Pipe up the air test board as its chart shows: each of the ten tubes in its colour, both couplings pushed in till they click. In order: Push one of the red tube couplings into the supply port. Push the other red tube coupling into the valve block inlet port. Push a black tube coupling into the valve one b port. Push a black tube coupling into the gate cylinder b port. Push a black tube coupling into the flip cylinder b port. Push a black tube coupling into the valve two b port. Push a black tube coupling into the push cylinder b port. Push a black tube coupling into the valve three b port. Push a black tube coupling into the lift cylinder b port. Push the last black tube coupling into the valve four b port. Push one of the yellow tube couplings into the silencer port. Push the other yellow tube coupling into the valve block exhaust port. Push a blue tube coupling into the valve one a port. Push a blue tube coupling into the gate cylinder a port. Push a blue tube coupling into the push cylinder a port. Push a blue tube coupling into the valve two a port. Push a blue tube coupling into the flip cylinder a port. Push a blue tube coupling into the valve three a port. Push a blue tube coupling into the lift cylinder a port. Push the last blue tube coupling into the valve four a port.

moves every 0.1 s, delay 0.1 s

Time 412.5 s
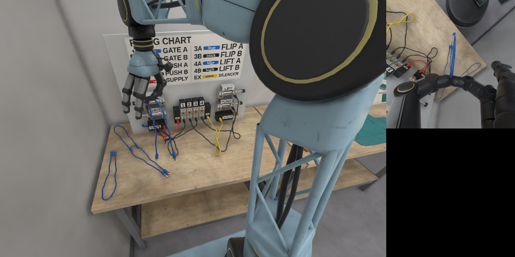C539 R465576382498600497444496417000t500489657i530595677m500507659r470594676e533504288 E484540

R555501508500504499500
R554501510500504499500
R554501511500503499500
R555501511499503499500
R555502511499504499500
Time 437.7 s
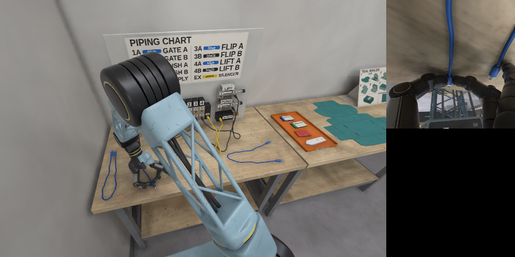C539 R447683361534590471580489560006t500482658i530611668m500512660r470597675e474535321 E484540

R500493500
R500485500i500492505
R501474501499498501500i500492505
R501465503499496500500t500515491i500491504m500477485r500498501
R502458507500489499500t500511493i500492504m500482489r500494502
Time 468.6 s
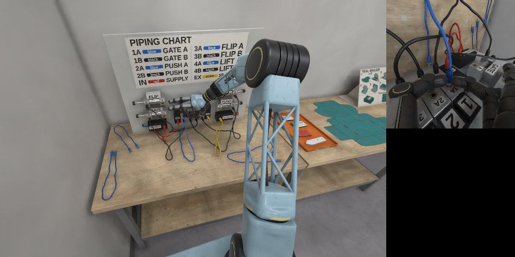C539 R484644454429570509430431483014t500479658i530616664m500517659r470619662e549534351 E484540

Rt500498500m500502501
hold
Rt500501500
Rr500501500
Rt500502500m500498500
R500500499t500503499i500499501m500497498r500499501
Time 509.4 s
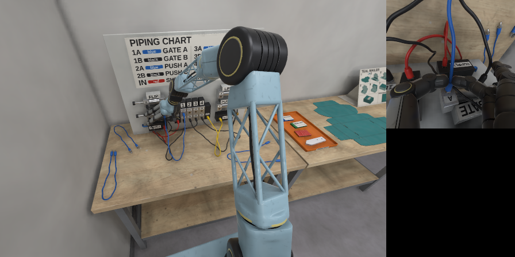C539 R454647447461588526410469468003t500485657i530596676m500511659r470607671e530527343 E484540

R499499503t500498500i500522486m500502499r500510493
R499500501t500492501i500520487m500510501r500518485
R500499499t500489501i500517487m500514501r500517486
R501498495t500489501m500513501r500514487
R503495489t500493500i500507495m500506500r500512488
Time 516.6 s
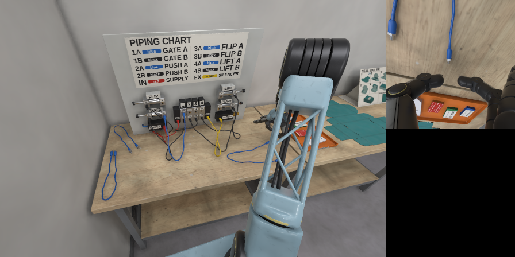C539 R620666436513598514451494587026t500474658i530624658m500524660r470625657e565531344 E484540

R485518490505500496500
R487516492505500497500
R491511494503500498500
R496506496501500499500
hold
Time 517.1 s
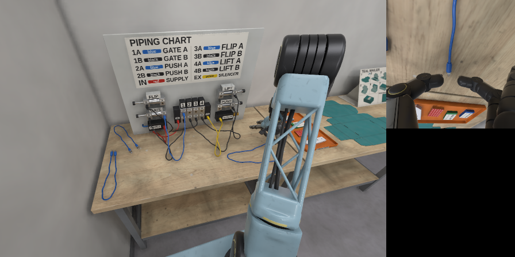C539 R615673433518596521451491586026t500474658i530624658m500524660r470625657e561529343 E484540

hold
hold
R500506500503501496500
R500513500505502491500
R498517500506502489500
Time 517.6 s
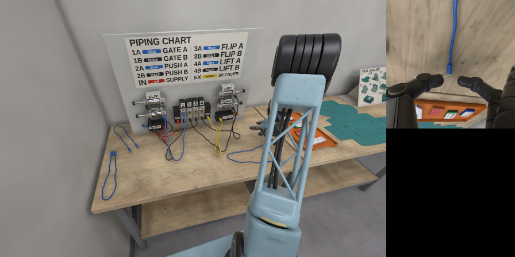C539 R615675433524594524451490587026t500474658i530624658m500524660r470625657e557530345 E484540

R498518500506501489500
R500514499504501492500
R500509500
R500506500
R500504499
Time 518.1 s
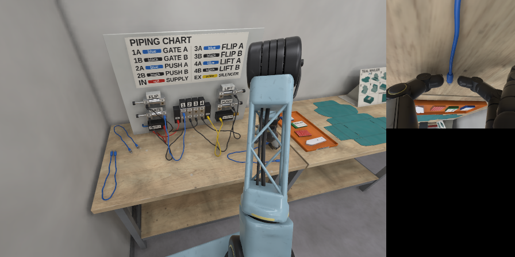C539 R615682433534590529452490587026t500474658i530624658m500524660r470625657e547534351 E484540

R500503500
R500501500
hold
Rt500502500m500499500
Rt500505500m500495500
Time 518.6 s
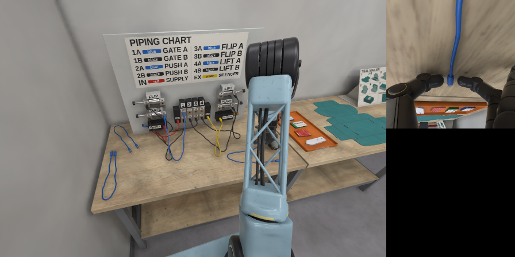C539 R615683433534589529452491587025t500474658i530624658m500524660r470625657e547534351 E484540

R500501500
Rt500504500
Rt500503500m500495500
Rt500503500
Rt500503500m500495500
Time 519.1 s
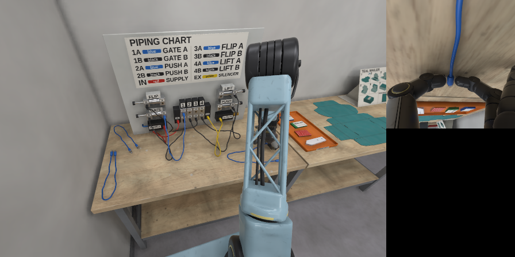C539 R615683433534589529452491587013t500480658i530624658m500517660r470625657e547534351 E484540

Rt500504500m500495500
Rt500504500m500495500
Rt500499500m500500501
Rt500505496i500499501m500491494r500497503
Rt500511492i500496504m500481487r500493506
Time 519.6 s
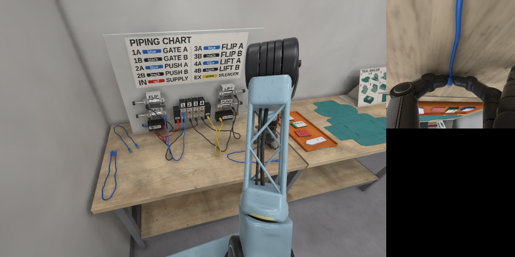C539 R615683433534589529452491587008t500482658i530624658m500513660r470624657e547534351 E484540

Rt500516490i500492507m500475482r500493506
Rt500514491i500491507m500477485r500492506
R500501500t500512493i500492506m500480488r500492506
R500502500t500509495i500492506m500486492r500492506
Rt500510495i500492506m500484491r500492505
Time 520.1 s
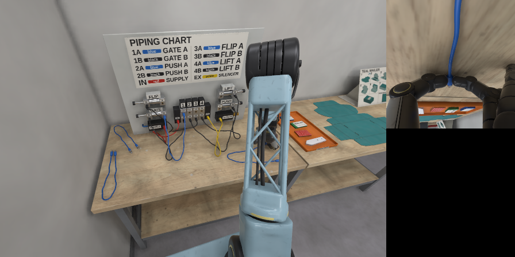C539 R615683433534589529452490587006t500483658i530617664m500513659r470613667e547534351 E484540

R501503500t500512493m500481489r500492505
Rt500514492i500492506m500479487r500492505
R501503499t500515491m500476485r500492505
Rt500517490m500474483r500493504
Rm500474482r500496502
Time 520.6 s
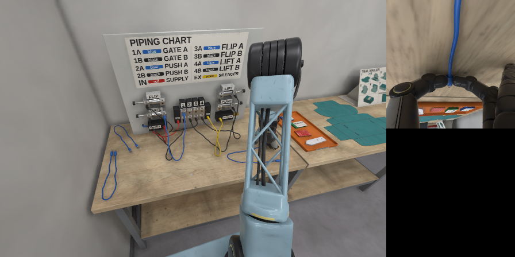C539 R615683433534589530452489587006t500483658i530615665m500513660r470601674e548534351 E484540

Ri500493505
Rr500498501
R501502499
R501499499
R501492500
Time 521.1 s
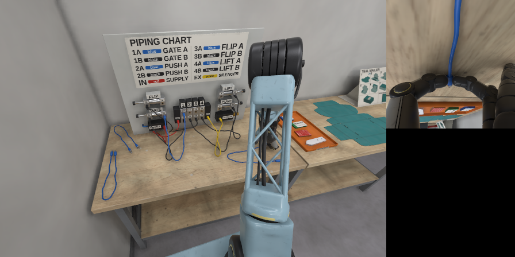C539 R615682433534589530452489587006t500483658i530614666m500513660r470598675e548533350 E484540

R500483500499500499500
R499472499t500515490m500476483r500499500
R499462497499499499500t500512493i500497502m500480488r500497501
R497454495499497500500t500508495i500496502m500485491r500496502
R494450493499495500500i500498501m500486492r500496501
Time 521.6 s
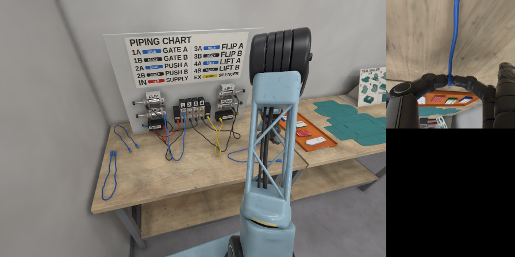C539 R614666432534589530450490586006t500483658i530606671m500513660r470595676e546525340 E484540

R492448489499493500500t500510494m500483490r500498501
R489450486499492500500t500512493i500498501m500481488r500499500
R483456485499488500500t500513492m500478486r500501499
R476464486498483500500t500515490m500476483
R466476487497477500500t500516489i500498501m500474481
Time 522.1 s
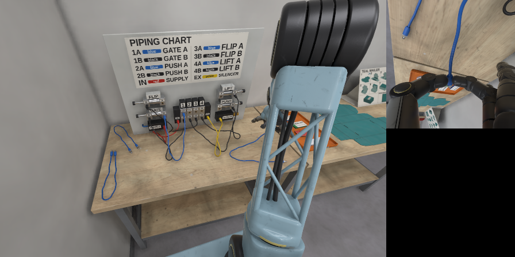C539 R606641425528590535433492574006t500483658i530603673m500513660r470593677e547512315 E484540

R457487487497472500500i500498501r500501500
R453495488497469500500t500518489i500498501m500472481
R451499489497468499500i500498501
R451501490497468499500
R449501490497467499500
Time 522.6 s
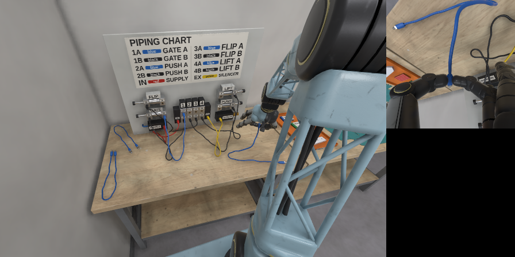C539 R581637418509591540404498526006t500483658i530601674m500513661r470594677e549507300 E484540

R452501497498469499500i500498501m500472480
R456503507499473500500
R461505522499479500500
R468506534499485500500
R473508543499489500500
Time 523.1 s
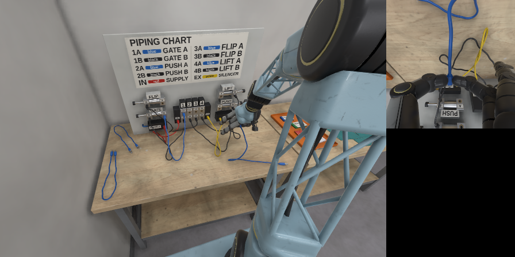C539 R558639425494592538402501482006t500483659i530599675m500513661r470594677e550509305 E484540

R476508548500491500500
R479509548500493500500t500516490i500498501m500475483r500499500
R482510545501495500500t500514491m500477485
R487511540501497500500t500516490m500475482
R490511535t500518489i500499500m500473480r500501500
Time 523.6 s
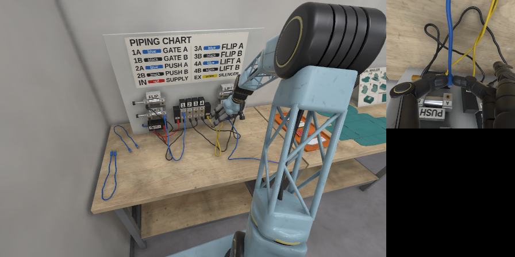C539 R547644450490593536405501470006t500483659i530598676m500512661r470593677e552518327 E484540

R493509529
R494507522i500499500m500473482
R497504514t500519488i500498501m500472480
R499501509
R499500504m500471480
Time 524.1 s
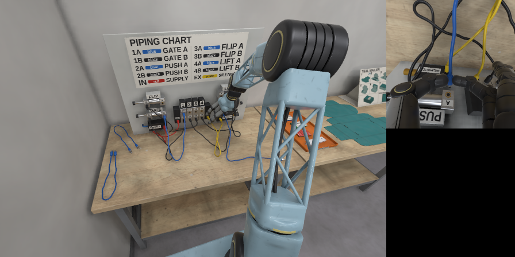C539 R545647460490592537405501470006t500484659i530596676m500513661r470594677e552523336 E484540

Ri500499500
hold
hold
R500499501
R500497503
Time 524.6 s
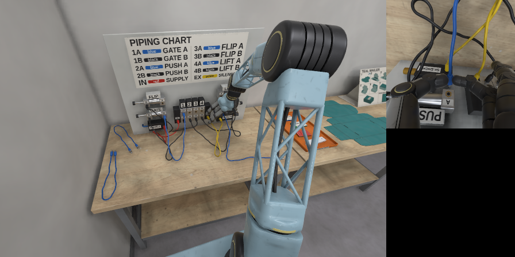C539 R545647461490592537404501470005t500484659i530594676m500513661r470594677e552523336 E484540

R500494505500499500500
R499492507
R499492507500499501500
R499496506
R500499505
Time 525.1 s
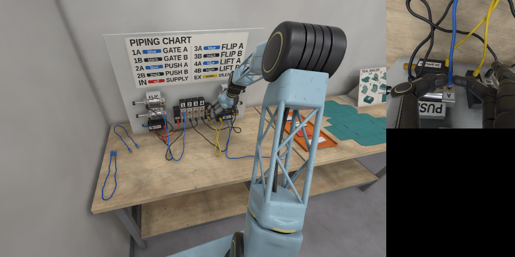C539 R544644464488592537405500470005t500484659i530595676m500513661r470594677e553524337 E484540

hold
hold
hold
R500501501501500499500
R499501502
R498501503
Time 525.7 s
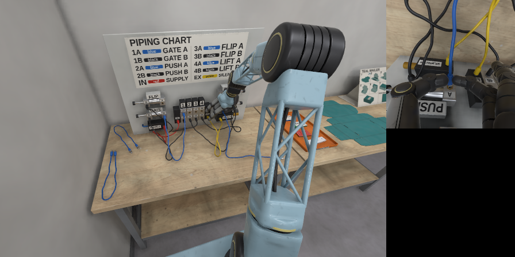C539 R544645465488592538405500470005t500484659i530595676m500513661r470594677e553524338 E484540

R498501504500499500500
R499501504
R499500504
R498499504
R498499505
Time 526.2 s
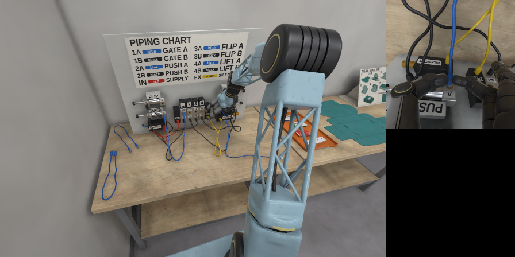C539 R543645467488592538405500470005t500484659i530595676m500513661r470594677e553525339 E484540

hold
hold
R499499504
R498498505
R498498506
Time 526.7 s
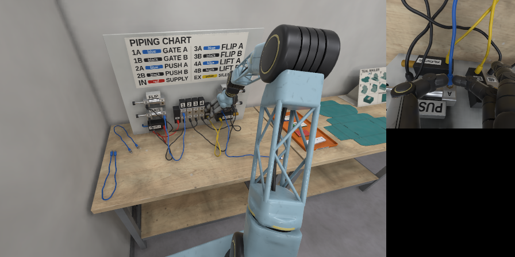C539 R543645467488592538405500469005t500484659i530595676m500513661r470595677e553526340 E484540

Rr500500499
R499499504t500514491i500508496m500478485r500505497
R500500502499501500500t500507495i500517491m500489493r500513493
R500502499499500500500t500499498i500522487m500502498r500525485
R499505496499499500500t500501499i500522485m500500499r500518489
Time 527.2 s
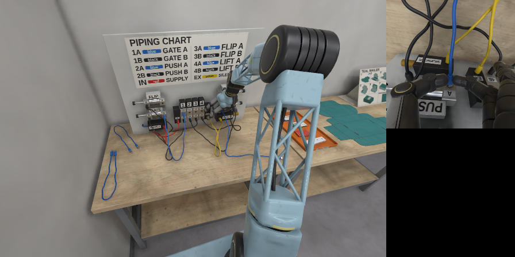C539 R543645467488592538405500469006t500484659i530605671m500513661r470602672e553526340 E484540

R499506493499498500500t500498499i500515488m500504499r500516488
R499506493500497499500t500496499m500505499r500510492
Rt500495499m500505499
R500502499m500503500
Ri500501499m500501501
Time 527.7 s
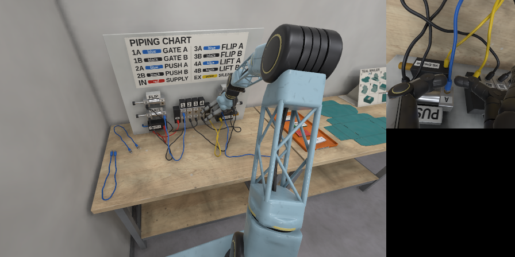C539 R543648465488592538406501466015t500479657i530624657m500518659r470624657e553525339 E484540

Rt500505501m500497501
Rm500495501
R500500500m500495500
Rt500504500m500495500
Rt500499500m500494500
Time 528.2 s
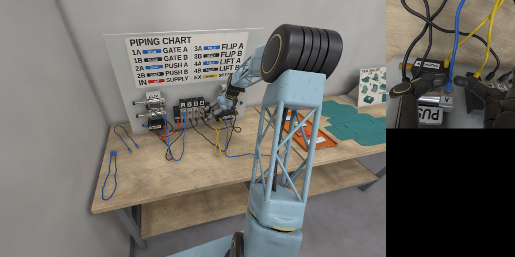C539 R543648465488592537406501466008t500483658i530624657m500514660r470624657e553525339 E484540

Rm500495500
Rt500502498i500500501m500495497
Rt500511494i500497503m500486490r500495505
Rt500517490i500493506m500477483r500493506
Rt500518489i500493506m500475482r500493506
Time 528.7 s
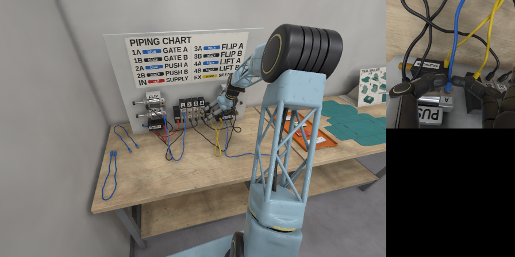C539 R543648465488592537406501466003t500483658i530623658m500510659r470623659e553525339 E484540

Ri500492506r500492506
Rt500517490i500492506r500492506
Ri500492506r500492506
Ri500492505m500475483r500492505
Ri500492505m500474482r500492505
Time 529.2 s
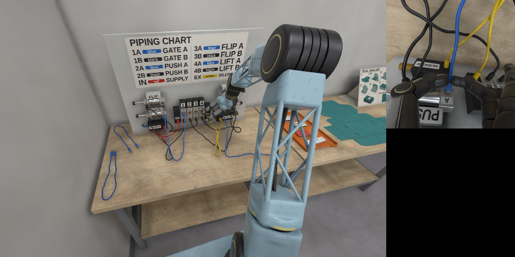C539 R543648465488592537406501466001t500485657i530612667m500510659r470611668e553525339 E484540

Rt500517489i500492505r500493504
Ri500492505r500492504
R499499501i500492505
R499497502i500494503r500494503
R499496503r500494502
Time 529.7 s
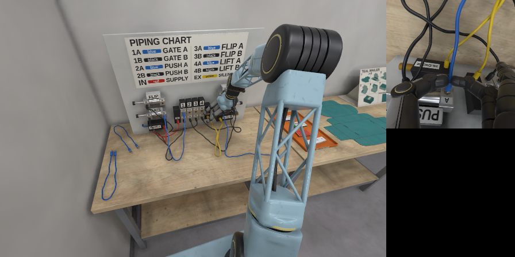C539 R543648465488592537406501466001t500485658i530600674m500509659r470600674e553525339 E484540

R499496504
R499496505i500498501r500497501
R498497507
R498497508
R497498508
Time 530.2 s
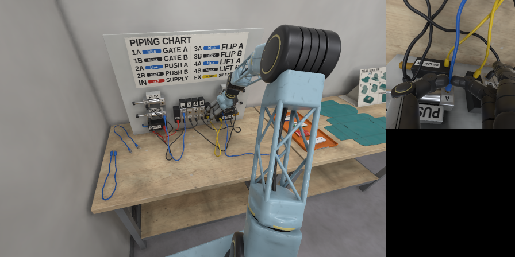C539 R543647466488592537406501466001t500485658i530596676m500510660r470595676e553526340 E484540

R497498507
R498498507
R498498508
hold
hold
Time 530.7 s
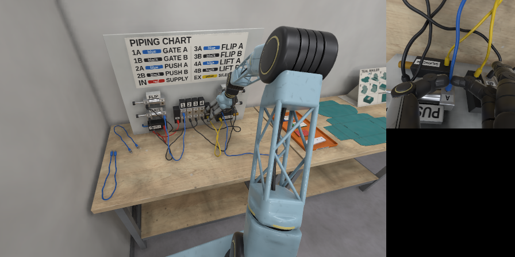C539 R543647467488592537406501467001t500486657i530596676m500510659r470595676e553527341 E484540

R498498507t500515491i500501499m500476484r500502499
R498498506t500510495i500512493m500485491r500512494
R499498504t500500499i500522486m500500498r500519490
R499498502t500493500i500522486m500510500r500523486
R499498500t500488501i500516489m500515500r500519487
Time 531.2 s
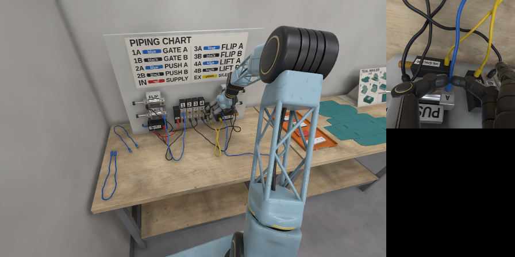C539 R543647467488592537406501467003t500485658i530610668m500511659r470608669e553526340 E484540

R500497496t500486502i500510492m500515501r500513490
R502495490t500488500i500507495m500508501
R504492484m500501500
R505485478t500495499m500498500
R506477474499500500500t500496500m500499500
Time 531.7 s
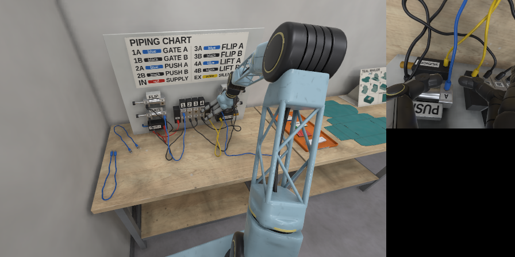C539 R544644461488592537406501466031t500471657i530624657m500525660r470624658e554522334 E484540

R506468473t500493500m500504500
R506463476m500508500
R507461478t500494502m500511502
R509462477498501500500t500493507m500512506
R513467472497501500500t500494509m500510509
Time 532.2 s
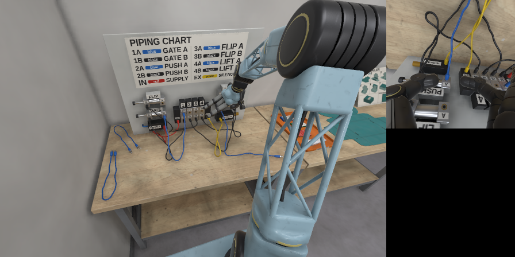C539 R547626448488592537406501467046t500463658i530625657m500533661r470624658e552513316 E484540

R516472467497502499500
R520477461496502499500t500498504
R521480457496502499500t500499502
R523483455496503500500t500499501
R523483455496503500500t500500499
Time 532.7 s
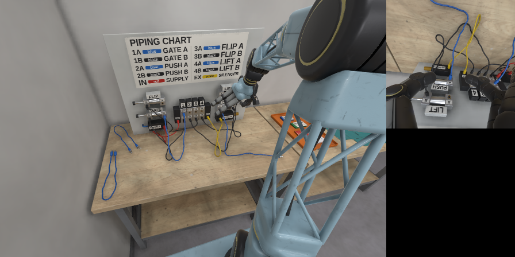C539 R557612428490594533405501470060t500457668i530625657m500541669r470624658e548506296 E484540

R522482455495503499500
R522482455495503499500
R523482455495503499500
R523482457496503499500
R520485461496502500500
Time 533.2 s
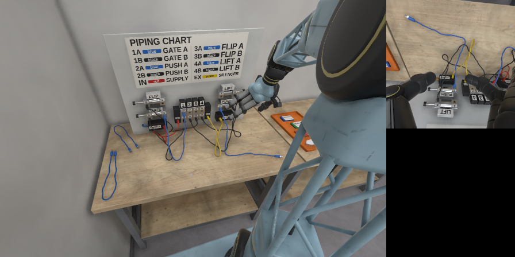C539 R570603404493596528403500475060t500458667i530625657m500541669r470624658e541503277 E484540

R516487468496502500500
R512491477
R507495486497501500500
R503498493
hold
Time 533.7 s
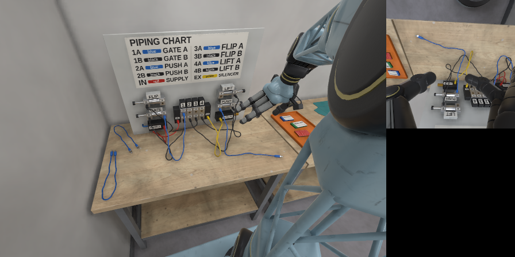C539 R576597391494597524402499478060t500458667i530625657m500541669r470624658e538503270 E484540

hold
hold
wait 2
R501499500
hold
hold
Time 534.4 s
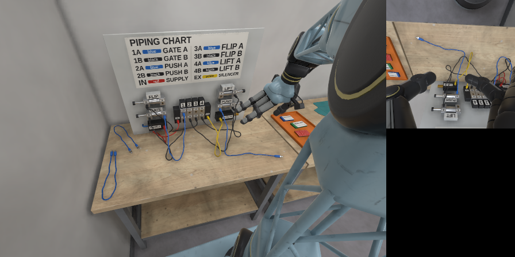C539 R577597390494597523402499478060t500458667i530625657m500541669r470624658e538503270 E484540

hold
R504504501500504500500t500503495m500496495
R508509502500509500500t500507491m500493491
R514516504500516500500t500509492m500490492
R520522506499522500500t500509495m500490495
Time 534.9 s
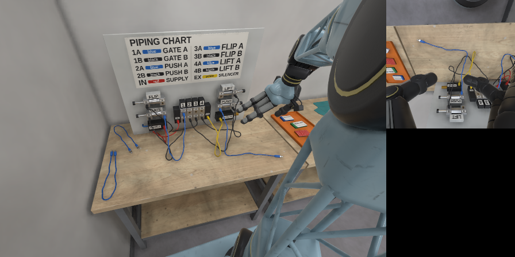C539 R580601391497597524400499492046t500464660i530625657m500534662r470624658e540503272 E484540

R527529508499529500500m500490498
R531534509499534500500t500504500m500494500
R532535509499536501500t500503501m500496500
R532535509500536501500t500503501m500498500
R533535510500536500500t500504501m500499500
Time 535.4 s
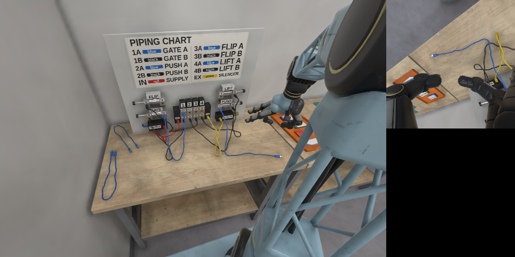C539 R597619396508598519414497552030t500471658i530625657m500524660r470624657e548504286 E484540

R533536510500537500500t500505499i500498502m500496498r500499500
R533536511500537501500t500501500i500501500m500499500r500500499
R533536511500537501500i500500501m500498500
R534537510500537500500t500500501i500500499m500501501r500505496
R533537510501536500500t500501500r500505496
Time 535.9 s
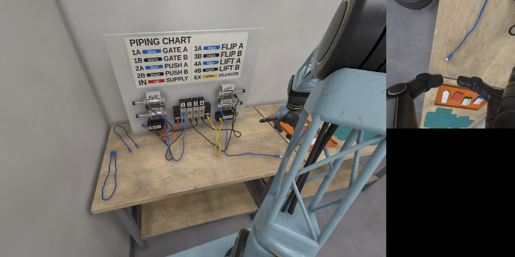C539 R615639402516598509469496595026t500473658i530624658m500522660r470620661e558511308 E484540

R530538509501532500500i500501499
R525539507501526500500r500503497
R518537505501519500500
R511532503501512499500
R504523502501505499500
